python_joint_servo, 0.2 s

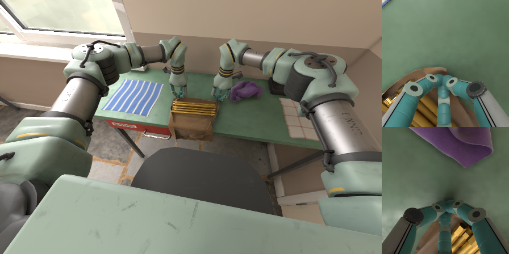R joints 93 6 -107 55 -106 91 19, 626 -47 761, 3 1 -100, -100 -2 -3, 0, tips 0 -5 148, 5 3 148, -9 4 148. L joints 90 23 -101 68 -115 94 17, 617 163 757, 3 0 -100, 100 0 3, 0, tips 0 2 146, 4 -6 148, -6 -6 147. Torso joints 220. Base. Head 10 56. Camera 96 13 1244, 55 10 -83, 17 -99 0
right.servo_j([1.615, 0.113, -1.871, 0.958, -1.847, 1.580, 0.334])
right.gripper.move(0.000)
right.move_thumb(0.000, -0.005, 0.148)
right.move_index(0.005, 0.003, 0.148)
right.move_middle(-0.009, 0.004, 0.148)
left.servo_j([1.578, 0.401, -1.764, 1.184, -2.014, 1.642, 0.292])
left.gripper.move(0.000)
left.move_thumb(0.000, 0.002, 0.146)
left.move_index(0.004, -0.006, 0.148)
left.move_middle(-0.006, -0.006, 0.147)
torso.move(0.220)
base.move(0.000, 0.000, 0.000)
head.move(0.173, 0.976)

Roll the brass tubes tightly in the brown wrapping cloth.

right.servo_j([1.606, 0.078, -1.875, 0.859, -1.834, 1.591, 0.265])
right.gripper.move(0.049)
right.move_thumb(0.000, 0.028, 0.123)
right.move_index(-0.030, -0.018, 0.111)
right.move_middle(0.030, -0.018, 0.111)
left.servo_j([1.568, 0.377, -1.767, 1.110, -2.006, 1.636, 0.245])
left.gripper.move(0.052)
left.move_thumb(0.000, -0.029, 0.123)
left.move_index(-0.034, 0.019, 0.109)
left.move_middle(0.030, 0.017, 0.111)
